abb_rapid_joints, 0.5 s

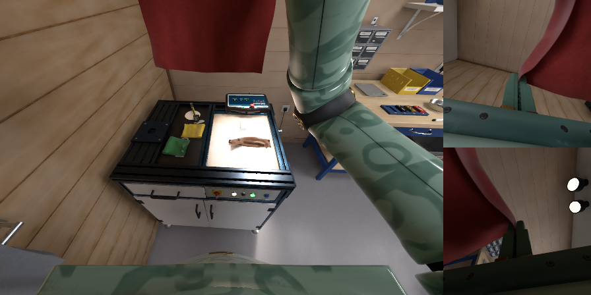R joints 87 -7 -37 118 51 -159 7, 433 -61 1618, 99 -11 9, -9 1 100, 2. L joints 122 45 -75 127 68 -101 18, 458 143 1615, 99 -11 10, 10 -1 -100, 2. Torso joints 499. Base. Head 0 49. Camera 101 1 1534, 66 0 -75, 0 -100 0
T_ROB_R: MoveAbsJ [86.6,-6.9,-37.3,118.4,50.5,-158.7,7.5], vmax, fine, tool0;
T_ROB_R: g_MoveTo 1.8;
T_ROB_L: MoveAbsJ [122.3,44.6,-74.8,127.4,67.8,-100.7,18.0], vmax, fine, tool0;
T_ROB_L: g_MoveTo 1.7;
Set_torso [498.8];
Set_base [0.0,0.0,0.0];
Set_head [0.0,48.7];

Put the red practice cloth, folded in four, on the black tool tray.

T_ROB_R: MoveAbsJ [81.5,-3.7,-34.8,112.8,53.6,-149.7,4.0], vmax, fine, tool0;
T_ROB_R: g_MoveTo 4.1;
T_ROB_L: MoveAbsJ [119.5,41.4,-78.4,119.7,74.3,-100.8,16.1], vmax, fine, tool0;
T_ROB_L: g_MoveTo 0.0;
Set_base [0.1,0.0,0.0];
Set_head [0.1,48.7];
